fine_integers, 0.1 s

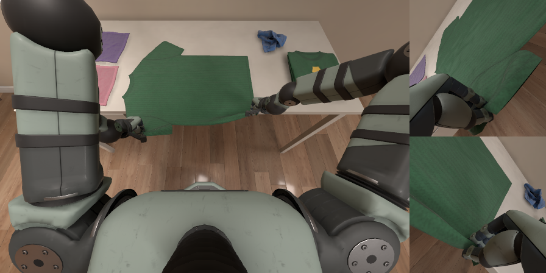R 501 -229 841, -6 0 -100, 100 1 -6, 0, tips 13 31 105, 18 44 106, 4 43 106, -11 39 102. L 385 266 869, -7 1 -100, -100 0 7, 0, tips 13 -32 106, 18 -44 106, 3 -44 106, -10 -39 103. Base. Head 0 66. Camera 114 -1 1433, 41 0 -91, 0 -100 0
50109,-22930,84079,-21814,-22002,562,0,1287,3109,10535,1835,4397,10606,356,4337,10550,-1056,3860,10193,38500,26616,86921,21875,-21902,-813,0,1319,-3185,10564,1827,-4446,10619,299,-4416,10590,-1042,-3879,10250,0,0,0,-14,11504

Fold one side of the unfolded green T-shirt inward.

50621,-22963,84845,-21579,-21757,1029,0,1852,7230,7989,1463,1835,9151,429,3137,9855,-1044,3897,10217,39975,26664,89428,21638,-21670,-1303,0,1888,-7302,8043,1492,-1964,9284,432,-3152,9900,-1040,-3864,10245,-5,6,-1,-14,11501
